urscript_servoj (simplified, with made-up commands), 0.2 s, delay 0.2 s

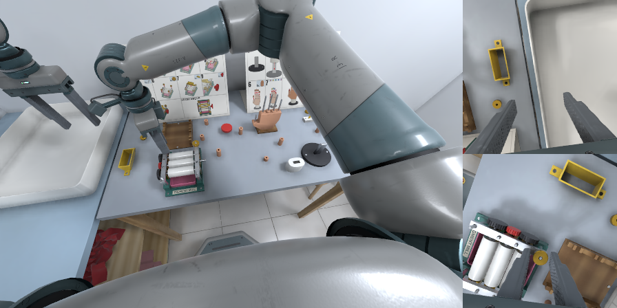R joints 105 -3 -100 94 -76 78 -10, 490 154 84, 0 0 -100, 97 26 0, 33. L joints 111 60 -102 101 -79 93 -140, 582 399 147, 1 0 -100, 2 100 0, 80. Torso joints 606. Camera 126 -11 501, 56 -11 -82, -19 -98 0
right: servoj([1.8306, -0.0588, -1.7474, 1.6482, -1.3255, 1.3609, -0.1761])
right: rq_move(190)
left: servoj([1.9291, 1.0397, -1.7791, 1.7657, -1.3806, 1.6282, -2.4495])
left: rq_move(96)
set_torso([0.606])

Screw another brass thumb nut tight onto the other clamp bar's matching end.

right: servoj([1.7682, -0.0524, -1.6743, 1.6429, -1.3809, 1.4438, -1.2886])
left: servoj([1.9313, 1.0391, -1.7782, 1.7645, -1.3788, 1.6309, -2.4499])
set_torso([0.605])
